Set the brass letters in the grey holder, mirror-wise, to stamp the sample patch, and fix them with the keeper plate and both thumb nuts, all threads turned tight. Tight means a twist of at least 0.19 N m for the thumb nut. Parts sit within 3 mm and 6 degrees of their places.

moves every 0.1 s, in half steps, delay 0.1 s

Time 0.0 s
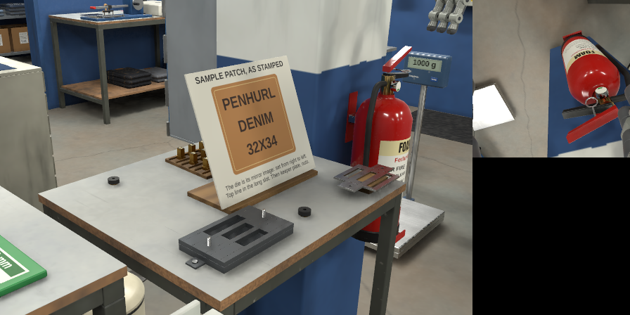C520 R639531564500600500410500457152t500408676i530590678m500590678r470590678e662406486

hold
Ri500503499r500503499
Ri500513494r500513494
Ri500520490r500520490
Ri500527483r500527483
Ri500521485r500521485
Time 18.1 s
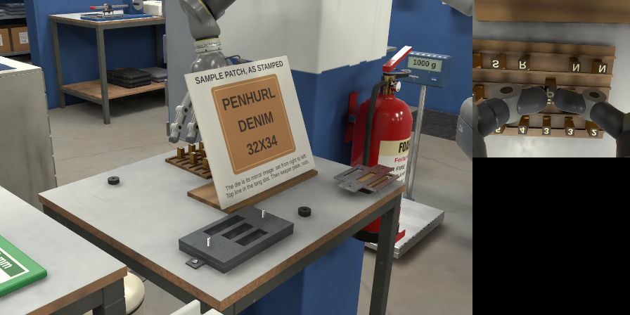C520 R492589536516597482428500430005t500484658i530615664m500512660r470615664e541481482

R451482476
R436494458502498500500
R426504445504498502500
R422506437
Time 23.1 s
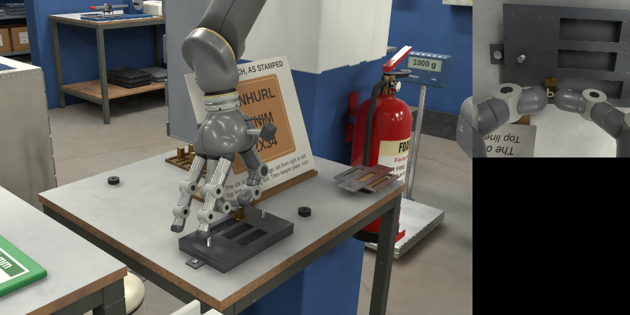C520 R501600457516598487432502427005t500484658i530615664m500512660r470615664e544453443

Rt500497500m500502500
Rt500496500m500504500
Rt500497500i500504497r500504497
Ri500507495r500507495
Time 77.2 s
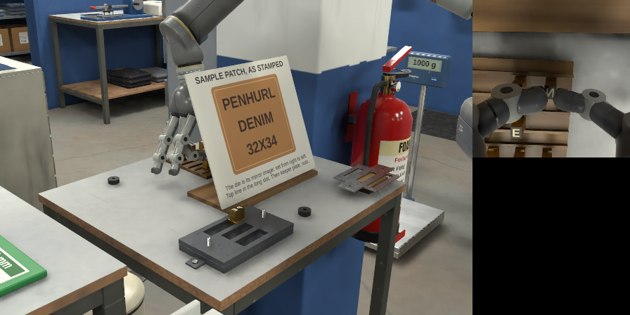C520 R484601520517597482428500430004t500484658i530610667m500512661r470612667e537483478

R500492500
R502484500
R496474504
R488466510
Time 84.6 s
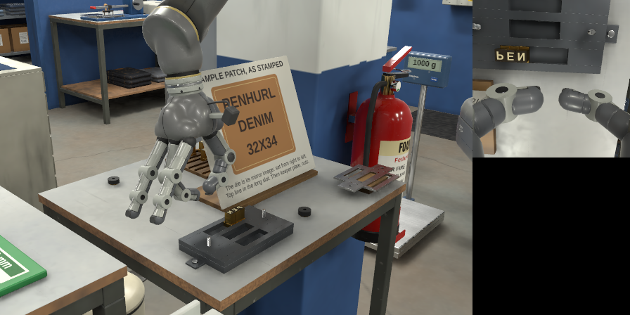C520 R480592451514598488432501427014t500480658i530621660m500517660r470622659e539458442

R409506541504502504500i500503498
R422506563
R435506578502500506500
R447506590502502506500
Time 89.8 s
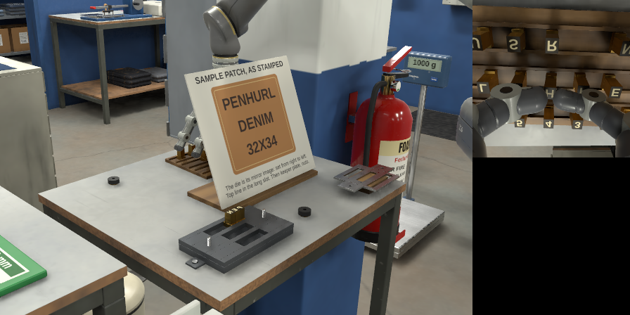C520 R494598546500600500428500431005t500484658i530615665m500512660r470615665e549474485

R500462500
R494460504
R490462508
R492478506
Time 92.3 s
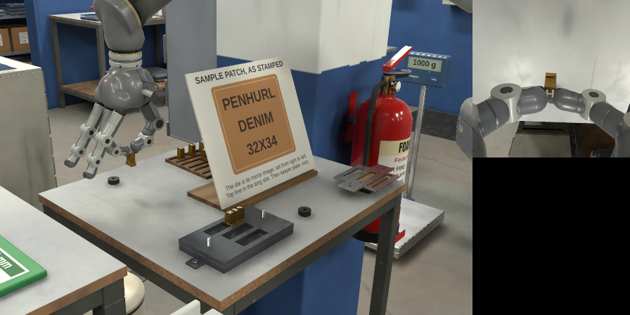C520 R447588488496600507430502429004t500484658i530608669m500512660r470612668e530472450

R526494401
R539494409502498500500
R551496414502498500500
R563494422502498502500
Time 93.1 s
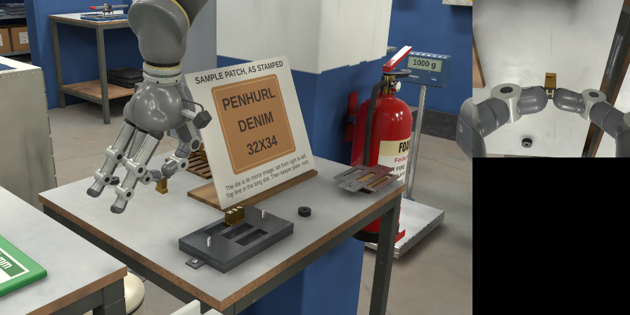C520 R473585454493599511431503428004t500484658i530608669m500512660r470612668e547448430

R595496473502500500500e551458472
R587508479502498498500e539470477
R574522485502498498500
R548538494
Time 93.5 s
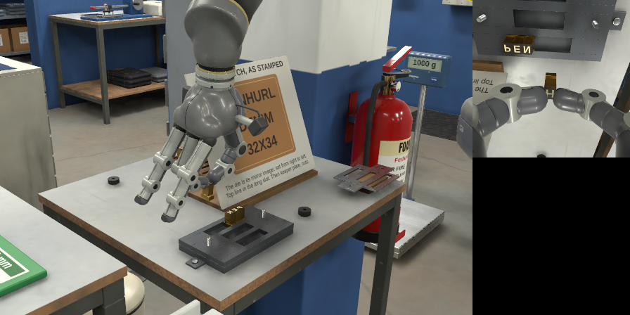C520 R492587449493599513432504427004t500484658i530608669m500512661r470612668e556441425

R524546499
R510542500
R504532502
R502516502
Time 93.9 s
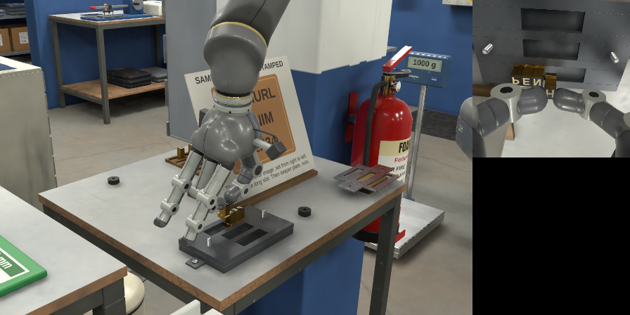C520 R495596449494599513432505427004t500484658i530608670m500512661r470612668e551445425

hold
hold
R500500500
R500504502498500502500
R498506502496500504500
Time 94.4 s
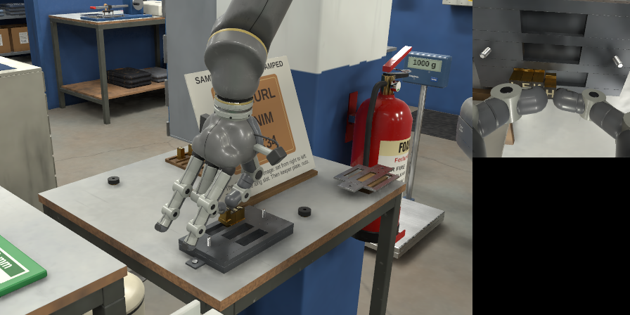C520 R495597449493599512432504427004t500484658i530608670m500512661r470612668e551445426

R500506502
R502504500498500502500
R502504498
R502502498
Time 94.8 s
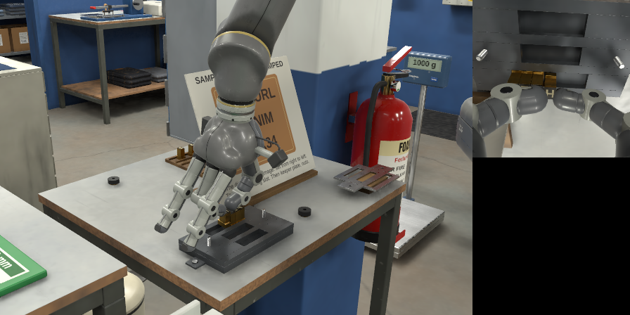C520 R495598449491599511432502427004t500484658i530608670m500512661r470612668e551445428

R500502500498500496500
R498504504494500492500
R498506508490500488500
R498506506490500488500
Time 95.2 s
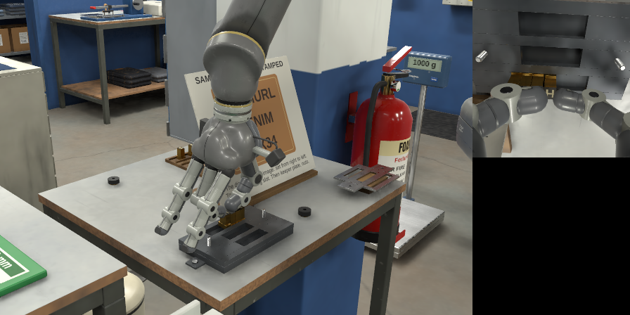C520 R495599449496600506432502427004t500484658i530608670m500512661r470612668e549447432

R498502504492500494500
R498502500496500498500
R500502500
hold
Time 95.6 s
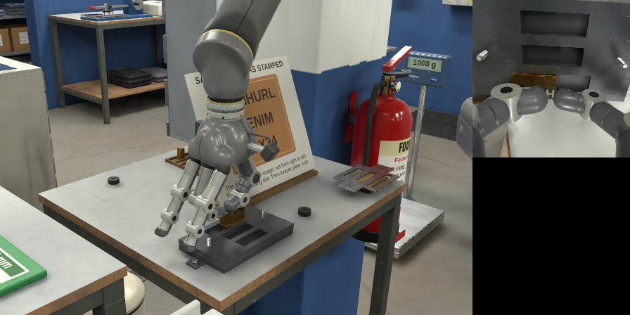C520 R495600450499600503432502427005t500484658i530608670m500512661r470612668e548448435

Rt500502499m500497499r500503498
Rt500501500m500499500r500501499
Rt500499500m500501500r500501500
Rt500497500m500502500r500499501
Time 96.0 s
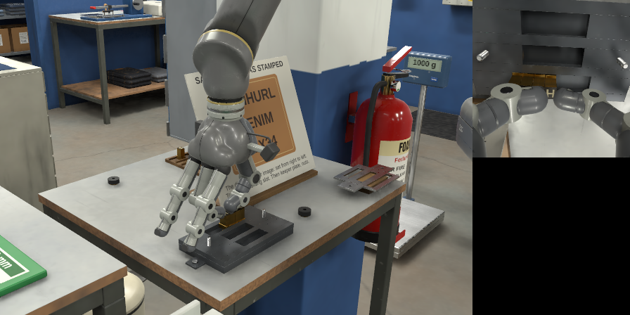C520 R495600450499600503432502427005t500484658i530608670m500512661r470613667e548448435

Rt500496500m500504500
Rt500495500m500505500
hold
Rt500496501
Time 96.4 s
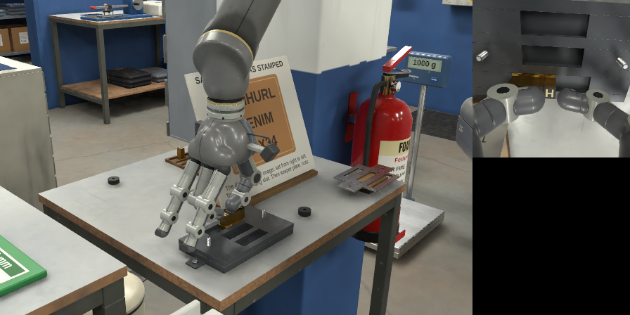C520 R495600450499600503432502427013t500480657i530608670m500517661r470611668e548448435

hold
R500498500
R498492500t500498501
R494476500500502500500t500500501i500503498r500503498
R486462502500504500500t500502500i500509493r500508494
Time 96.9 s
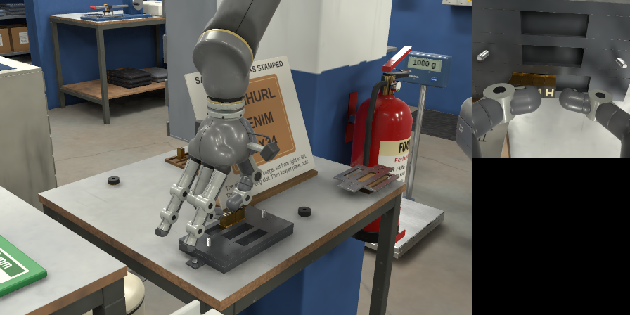C520 R495598450499600503432502427016t500478658i530608669m500518661r470611668e549447435

R462468507500512500500i500512491m500500499r500508494
R434482512500522500500i500511491r500506495
R413494519500528498500i500508494r500506495
R405500527500530500500i500505496r500505495
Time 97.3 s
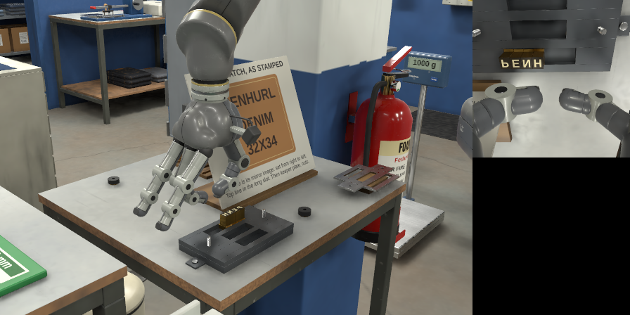C520 R484592452500600503423502436015t500480658i530621660m500518660r470619662e545450434

R407504537500530500500r500504496
R412506547500532500500r500502498
R424506563500532502500i500501499r500503497
R439506578498532502500i500502498
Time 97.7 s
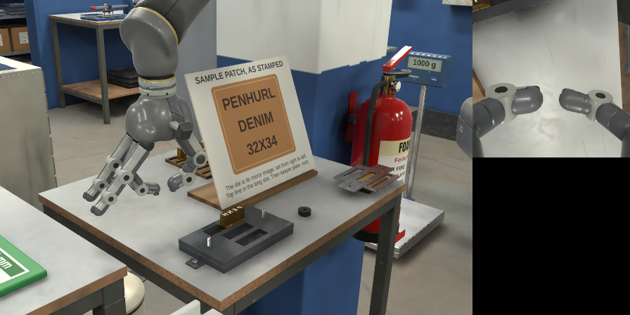C520 R464593461502600503410503457015t500480658i530623659m500518660r470621661e534463437

R457504592498532502500r500505496
R476504599500530504500
R498502600500530504500i500503497
R516500600500532502500
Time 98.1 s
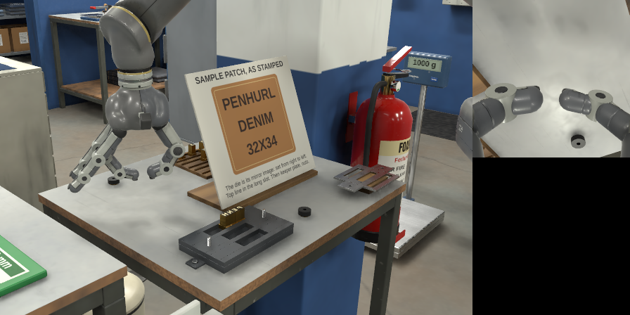C520 R456594482501600502402502480015t500480658i530622659m500518660r470623659e530471447

R529500597500532502500
R541500593500530502500
R551496586500530502500
R557494584500532500500e515492529
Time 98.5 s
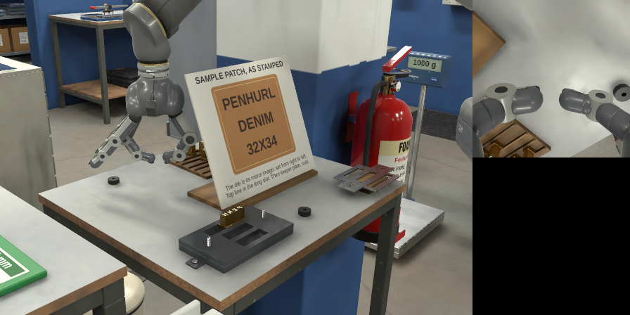C520 R464594503501600501400501504015t500480658i530622659m500518660r470623658e533472456

R561494582500532500500e515492527
R565496578500532500500
R571494576500532500500
R571492576500530500500
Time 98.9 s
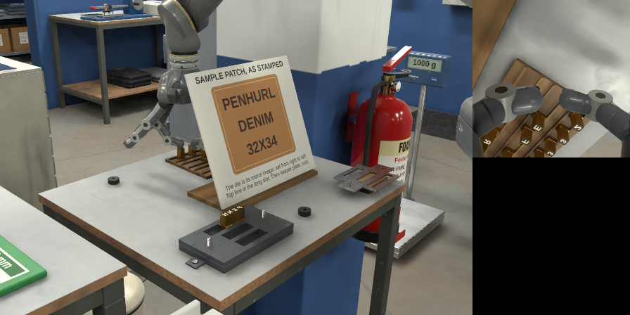C520 R478593521501600501404501529015t500480658i530622659m500518660r470623658e537469463

R573490571500530500500
R573492571500532500500
R575494569500532500500
R574496565500530500500
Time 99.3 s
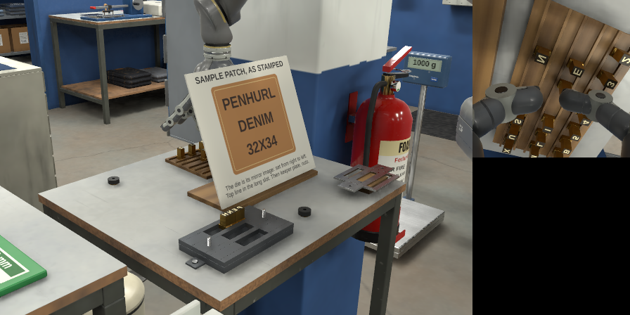C520 R494591537501600500414500552015t500480658i530622659m500518660r470623658e542467471

R570498562500528500500
R564504552500526500500
R551518536500520500500
R539528521500514500500
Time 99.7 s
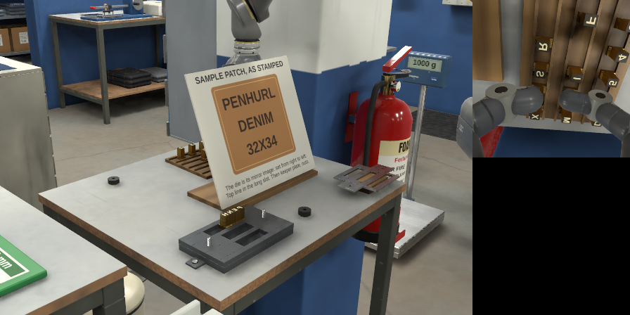C520 R509592549500600500427500568015t500480658i530622659m500518660r470623658e547468477

R526532505
R514528498
R506514496
hold
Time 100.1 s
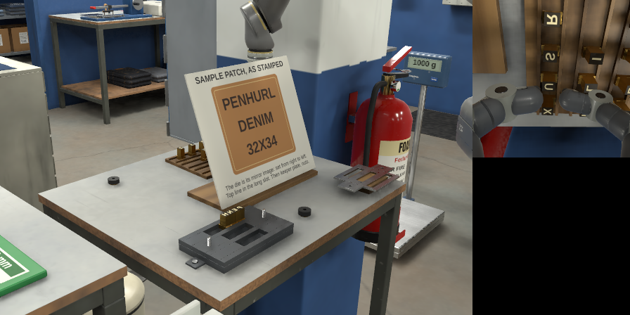C520 R514598550500600500430500572015t500480658i530622659m500518660r470623658e547469479

hold
R500500500
R500502500
R500508500
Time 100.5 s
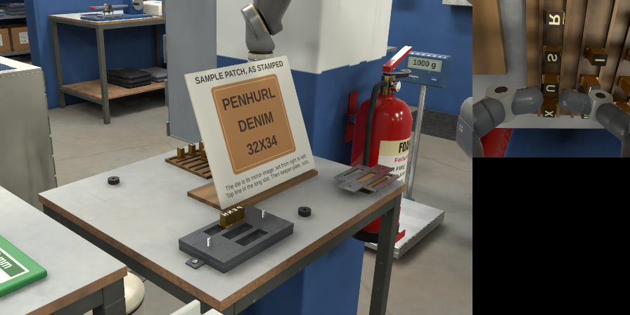C520 R514599550500600500430500571015t500480658i530622659m500518660r470623658e547469479

R500512500
R500512500
R500510500
hold
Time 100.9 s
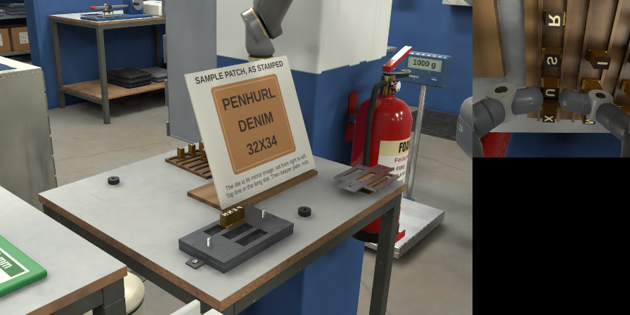C520 R514601550500600500430500571015t500480658i530622659m500518660r470623658e546471480

hold
hold
Rt500504500i500502498m500496500r500501499
Rt500505500m500495500
Rt500505500m500495500
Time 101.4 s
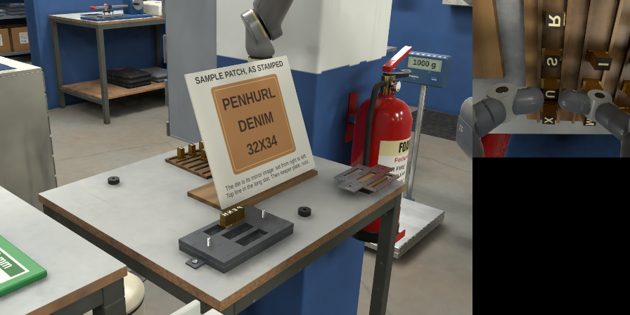C520 R514601550500600500430500571009t500482658i530621660m500515660r470623659e546471480

Rt500504500i500503497m500495500r500502498
Rt500499500m500499500
Rt500500499i500502498m500497498r500500499
Rt500501498i500499500r500498501
Rt500503498i500498501m500496498r500498502
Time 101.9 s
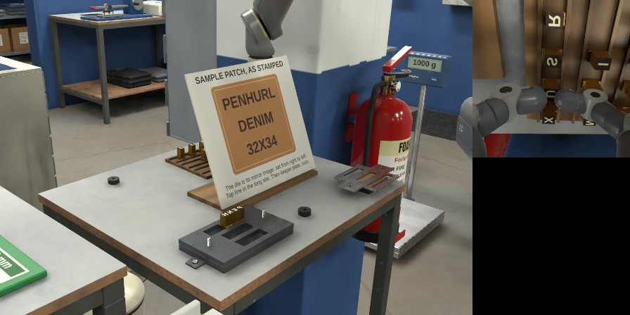C520 R514601550500600500430500571007t500483658i530620661m500513660r470620661e546471480

Ri500499501r500499500
Rr500501499
Ri500502498
hold
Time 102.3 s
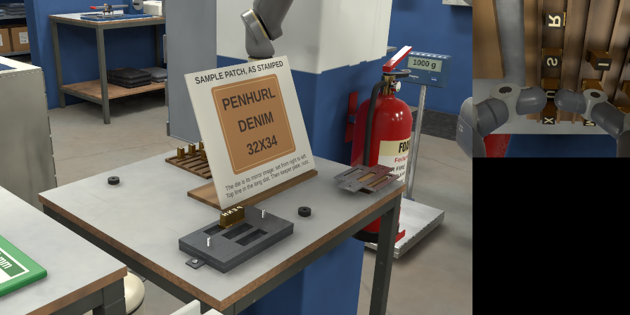C520 R514601550500600500430500571007t500483658i530617664m500513660r470614666e546471480

R500498500
R500496500t500502499i500497502r500503498
R500494500i500495503
R500488500
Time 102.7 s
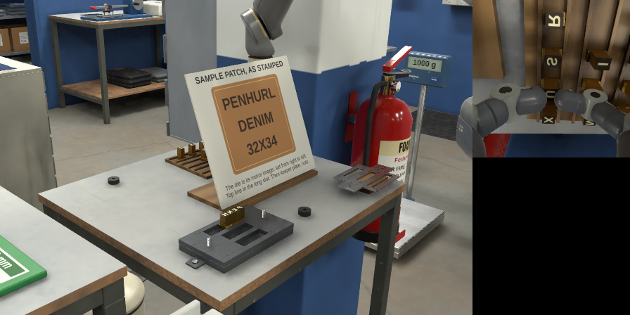C520 R514601550500600500430500571006t500483658i530615665m500513660r470615665e546470479

R500480500
R494470504
R490462508
R490460510
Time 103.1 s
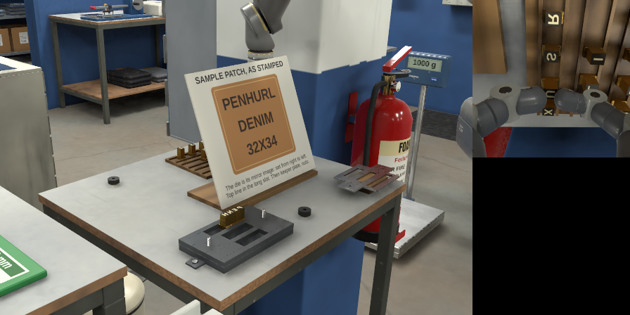C520 R513596551500600500430500571006t500483658i530611667m500513660r470617664e547468478

R492462506
R496476504
hold
hold
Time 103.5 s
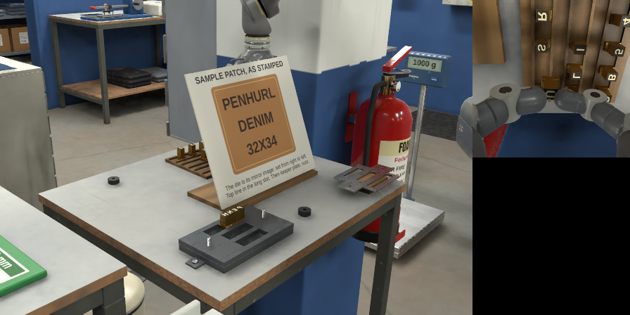C520 R512589552500600500430500571006t500483658i530611667m500513660r470617664e548466477

hold
R486486495t500503499i500499501
R468476487i500498501r500499501
R449482470502500502500i500498502
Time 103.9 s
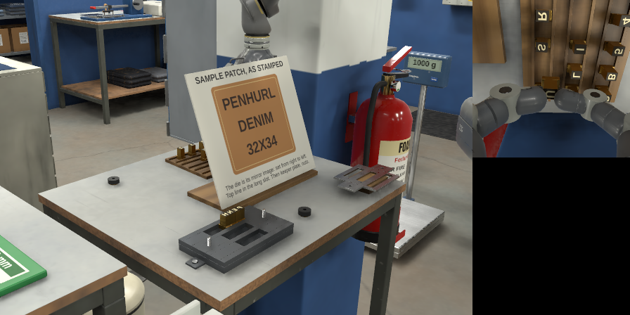C520 R510587552500600500430500571006t500483658i530611667m500513660r470617664e547466476

R436494452i500498502
R428500441502498502500r500499501e468504457
R422504435
R419506431502498502500
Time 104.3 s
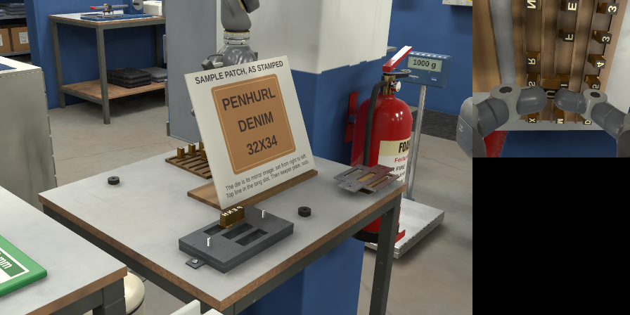C520 R495586541499600501430498571006t500484659i530609669m500513660r470615665e541467467

R421506431
R423506429502500502500
R423506427502500504500
R425504425502498504500
